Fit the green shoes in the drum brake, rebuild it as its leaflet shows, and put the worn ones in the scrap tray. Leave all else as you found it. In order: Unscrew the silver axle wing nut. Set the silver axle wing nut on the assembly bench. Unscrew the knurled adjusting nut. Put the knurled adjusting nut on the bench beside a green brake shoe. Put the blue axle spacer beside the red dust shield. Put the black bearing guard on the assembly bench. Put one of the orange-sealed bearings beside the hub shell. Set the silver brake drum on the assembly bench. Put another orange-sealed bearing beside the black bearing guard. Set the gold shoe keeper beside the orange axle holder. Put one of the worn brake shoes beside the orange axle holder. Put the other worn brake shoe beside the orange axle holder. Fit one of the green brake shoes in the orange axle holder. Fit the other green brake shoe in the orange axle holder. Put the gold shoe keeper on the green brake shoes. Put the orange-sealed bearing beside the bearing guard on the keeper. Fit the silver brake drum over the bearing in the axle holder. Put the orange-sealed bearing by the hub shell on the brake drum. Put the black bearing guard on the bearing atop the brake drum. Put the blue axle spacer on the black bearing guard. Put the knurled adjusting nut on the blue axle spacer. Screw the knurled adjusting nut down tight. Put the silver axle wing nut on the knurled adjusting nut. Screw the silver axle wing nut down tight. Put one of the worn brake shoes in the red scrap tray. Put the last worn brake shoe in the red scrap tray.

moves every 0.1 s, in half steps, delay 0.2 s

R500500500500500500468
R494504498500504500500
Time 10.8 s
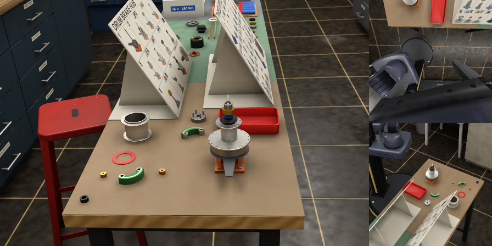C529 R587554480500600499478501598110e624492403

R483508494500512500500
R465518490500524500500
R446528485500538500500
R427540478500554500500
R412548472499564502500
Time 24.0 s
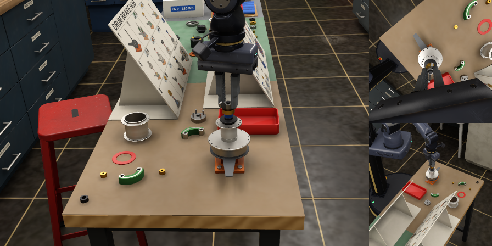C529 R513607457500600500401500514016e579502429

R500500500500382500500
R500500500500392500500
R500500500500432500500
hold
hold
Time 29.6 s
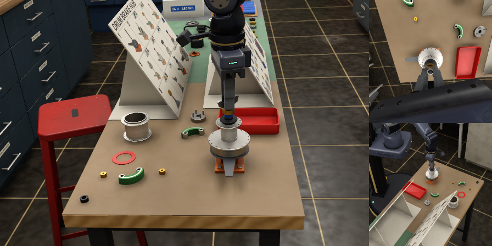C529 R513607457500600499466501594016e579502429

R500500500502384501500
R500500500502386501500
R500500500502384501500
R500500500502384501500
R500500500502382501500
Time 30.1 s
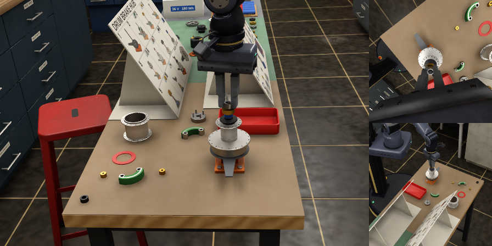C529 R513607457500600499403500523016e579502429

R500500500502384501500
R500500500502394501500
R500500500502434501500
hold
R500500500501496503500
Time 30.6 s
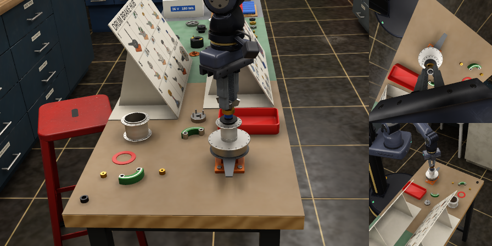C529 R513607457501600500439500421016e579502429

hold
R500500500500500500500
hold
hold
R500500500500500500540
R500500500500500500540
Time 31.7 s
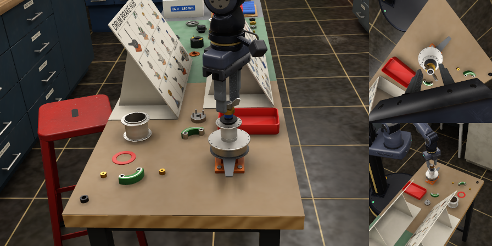C529 R513607457500600500442500418048e579502429

R500498500500550500500
R501500498499596502500
R503500499499614502500
R502498501500616500500
R500498500498616499500
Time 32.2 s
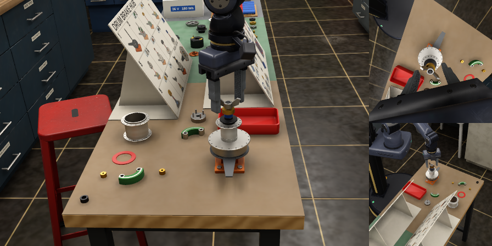C529 R513607457500600500416500446057e579502429

R500500500497618501500
R502500501499618502500
R502498501500618500500
R500498500498616499500
R500500500498616499500
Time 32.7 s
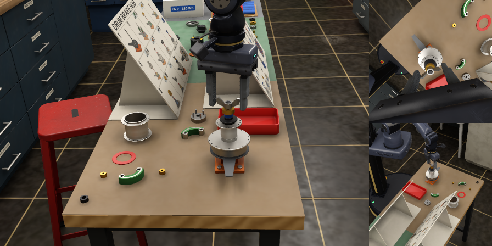C529 R513607457500600500421500561057e579502429

R503500499500618500500
R503498499499616502500
R502498501499616502500
R502498501500616500500
R500500500498616499500
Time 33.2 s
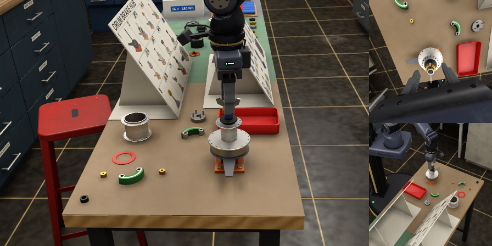C529 R513607457500600500521500598057e579502429

R500500500499618502500
R502498501499616502500
R503498499499618502500
R500498500499618502500
R500498500497616501500
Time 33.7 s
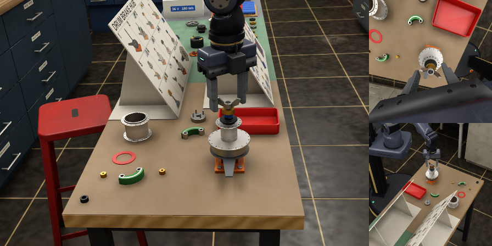C529 R513607457500600500597500523057e579502429

R502498501497618501500
R503500499500618500500
R501500498500616500500
R500500500499616502500
R502498501499618502500
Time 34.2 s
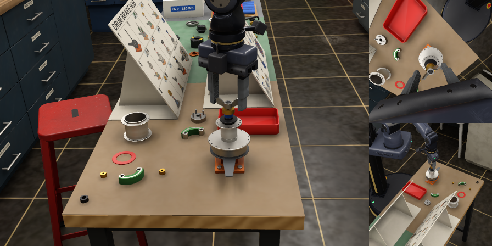C529 R513607457500600500563500423057e579502429

R502498501498610499460
R500498500498566499460
R500500500500522500460
R503500499502504501460
R503500499500500500465
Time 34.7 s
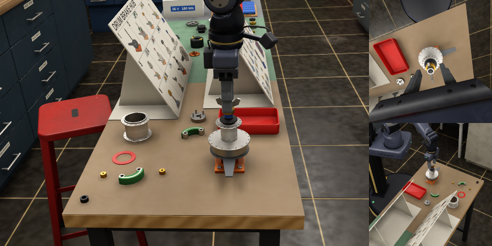C529 R513607457500600500484500401043e579502429

hold
hold
hold
R500498500500490500500
R500498500500450500500
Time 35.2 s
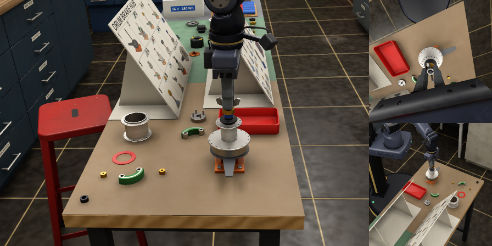C529 R513607457500600500482500402017e579502429

R500498500500406500500
R500498500502388501500
R500498500502384501500
R500498500502380501500
R500500500502382501500
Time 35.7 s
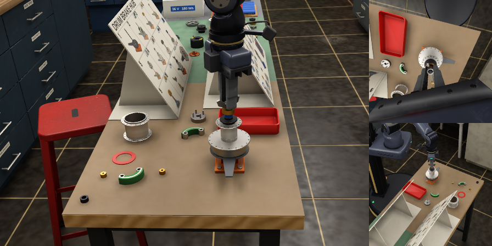C529 R513607457500600500560500420017e579502429

R500500500503384499500
R500500500503384499500
R500500500500382500500
R500500500500384500500
R500500500502382501500
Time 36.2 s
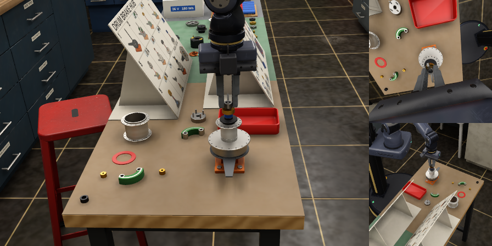C529 R513607457500600500598500519017e579502429

R500500500502382501500
R500500500503382499500
R500500500503382499500
R500500500501384498500
R500500500501384498500
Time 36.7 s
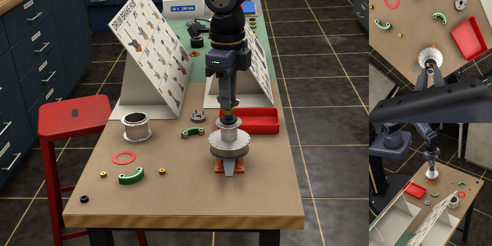C529 R513607457500600500525500597017e579502429

R502500501502384501500
R502500501502380501500
R500500500503382499500
R500500500503384499500
R500500500502382501500
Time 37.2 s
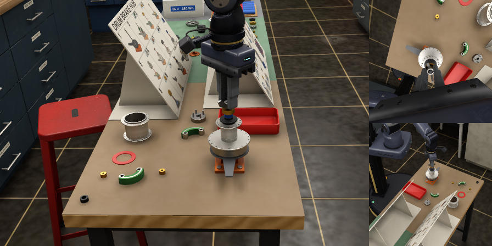C529 R513607457500600500424501565017e579502429

R500500500502382501500
R500500500502382501500
R500500500502380501500
R500500500502384501500
R500500500500390500500
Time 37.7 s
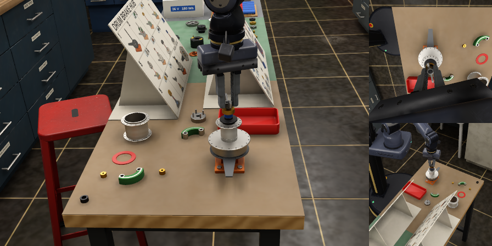C529 R513607457500600500409500459017e579502429

R500500500500434500500
R500500500500478500500
hold
hold
R500500500500500500540
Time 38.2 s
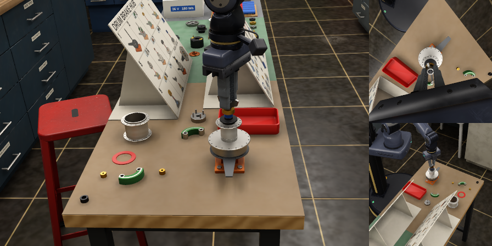C529 R513607457500600500442500419017e579502429

hold
hold
hold
hold
hold
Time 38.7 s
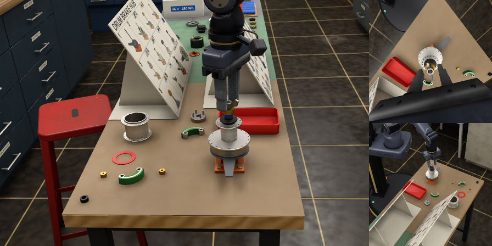C529 R513607457500600500442500419046e579502429

hold
hold
R502500501500508500500
R502500501500548500500
R502500501499590502500
R500498500499606502500
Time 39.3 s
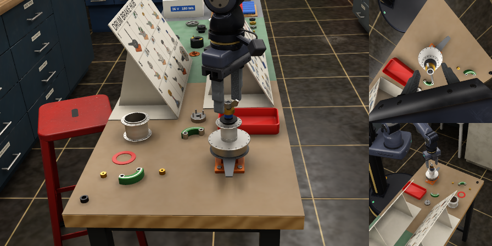C529 R513607457500600500430500429057e579502429

R500498500500610500500
R501500498500610500500
R503500499500612500500
R502498501499612502500
R500498500497610501500
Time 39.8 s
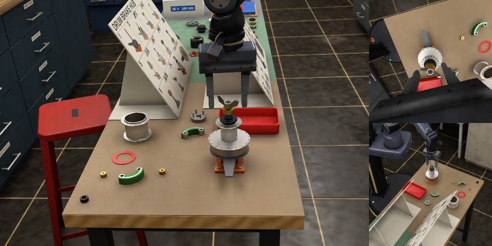C529 R513607457500600500403500524057e579502429

R502500501497610501500
R502500501500610500500
R502498501500608500500
R500498500497610501500
R500500500497612501500
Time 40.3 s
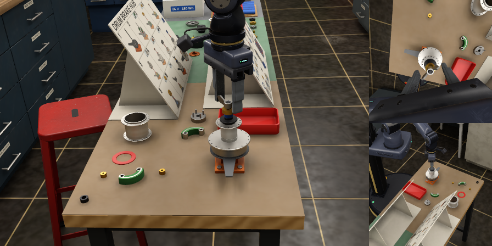C529 R513607457500600500473500596057e579502429

R501500498500610500500
R503498499500608500500
R502498501499610502500
R502500501497610501500
R500500500497610501500
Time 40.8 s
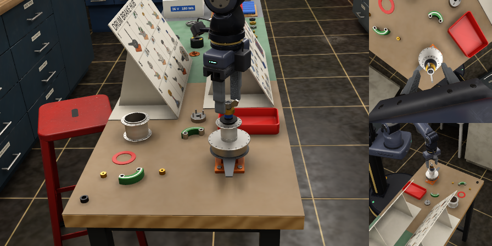C529 R513607457500600500563500578057e579502429

R500498500500610500500
R501498498500610500500
R503500499499610502500
R502500501499610502500
R502498501497610501500
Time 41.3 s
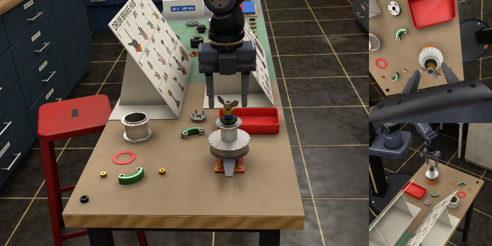C529 R513607457500600500599500484057e579502429

R500498500497610501500
R500500500500610500500
R500500500500608500500
R502500501500610500500
R502498501499602502460
